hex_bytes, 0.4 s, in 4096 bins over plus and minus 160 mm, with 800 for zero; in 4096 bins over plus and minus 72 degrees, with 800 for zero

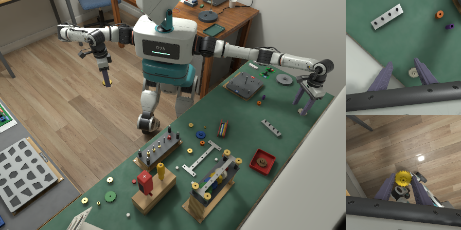R -334 882 989, 0 100 0, -33 0 94, 49. L 668 931 860, 0 100 -1, -21 1 98, 64. Base. Camera 1029, 1 76 65, 100 -2 0

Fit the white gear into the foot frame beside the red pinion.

800800800800800800B005079489377F78066A27F0800800800
